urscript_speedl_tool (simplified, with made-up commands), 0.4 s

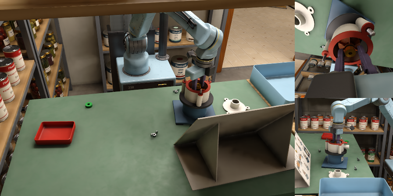R 213 577 848, 0 100 0, -79 0 -61, 31. Base. Camera 721, 0 61 79, 100 -1 0

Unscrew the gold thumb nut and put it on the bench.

speedl(in_tool([0.027, 0.012, 0.000, 0.00, -0.01, 2.08]), a=5)
rq_move(144)
set_base([0.000, 0.000, 0.000])
